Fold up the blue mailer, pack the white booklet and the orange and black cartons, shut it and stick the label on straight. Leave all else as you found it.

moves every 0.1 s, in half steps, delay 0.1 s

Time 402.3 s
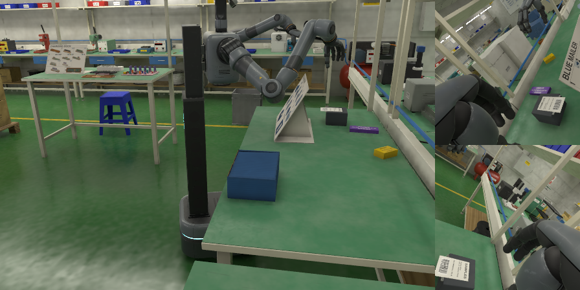C520 R640564701514597520563476574075t516501624i528592625m506592625r483592621e562587652 L630563818514597478445526580033t517478624i526428625m506428624r485428621e534551879

B509499478
L496500503 B505499485
R498498504 L496500503
R496498503 L496498503
hold
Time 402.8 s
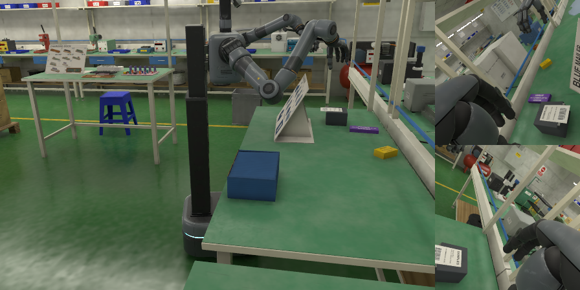C520 R641564694515597519567476570075t516501624i528592625m506592625r483592621e560587650 L636564811513597478450526583033t517478624i526428625m506428624r485428621e542551877

R500500500500498500500
hold
R501500498500500500500
hold
hold
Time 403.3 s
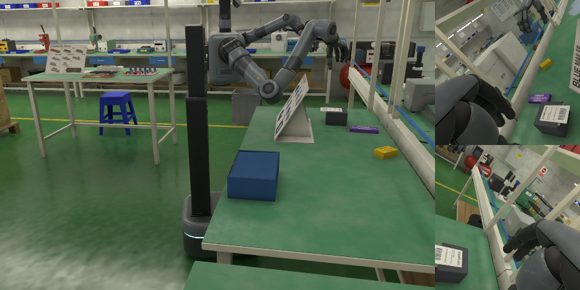C520 R641564693515597519567476570075t516501624i528592625m506592625r483592621e560587650 L636563811513597477450526583033t517478624i526428625m506428624r485428621e542551877

hold
hold
L507538472498508499500 B500500500
L516574447495518497500
L519590436494522499500
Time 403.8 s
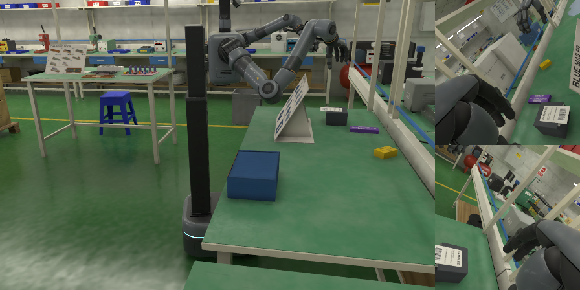C520 R640564693515597519567476570075t516501624i528592625m506592625r483592621e560587650 L637569807513596476454527584033t517478624i526428625m506428624r485428621e546556875

L521590437494522499500
L519590436495522497500
L518588435495520497500
L519588438493520496500e536550460
L519588438493520496500e536546456
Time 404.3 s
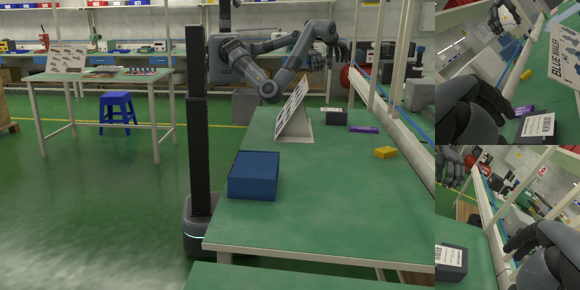C520 R641564693515597519567476570075t516501624i528592625m506592625r483592621e560587650 L642593789508594468473533590033t517478624i526428625m506428624r485428621e557572865

L519588438495520497500
L518584439495520497500
L510552463497512496500
hold
L497498501500500500500
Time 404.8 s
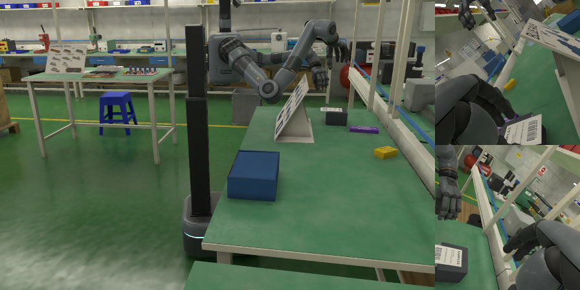C520 R641564693515597519567476570075t516501624i528592625m506592625r483592621e560587650 L645612775505593463488537592033t517478624i526428625m506428624r485428621e564581855

hold
hold
L503522499486500497500
L503542499471500496500
L502550501464500495500
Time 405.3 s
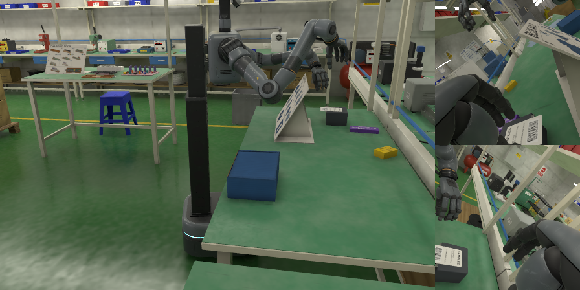C520 R641564693515597519567476570075t516501624i528592625m506592625r483592621e560587650 L645613775505591459488541590033t517478624i526428625m506428624r485428621e563582855

L502550501462500494500
L502550501462500494500
L501550498464502495500
L504550493464502495500
L504550488464500495500
